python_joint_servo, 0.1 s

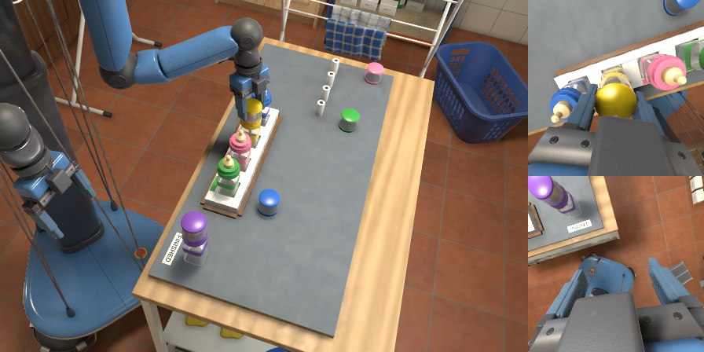R joints -29 -5 138 0 -114 0, 375 -54 1110, 28 16 -95, 48 -88 0, 94. L joints 58 -6 121 7 -110 -49, 275 473 1011, 15 1 -99, 10 -100 0, 55. Torso joints 831. Base. Camera 985 -129 1950, -44 42 -80, 62 79 7
right.servo_j([-0.499, -0.081, 2.410, 0.002, -1.997, 0.002])
right.gripper.move(0.094)
left.servo_j([1.005, -0.107, 2.116, 0.127, -1.915, -0.859])
left.gripper.move(0.055)
torso.move(0.831)
base.move(0.000, 0.000, 0.000)

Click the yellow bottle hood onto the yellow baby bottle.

right.servo_j([-0.498, -0.083, 2.410, 0.002, -1.996, 0.001])
left.servo_j([1.005, -0.104, 2.114, 0.128, -1.922, -0.859])
left.gripper.move(0.068)
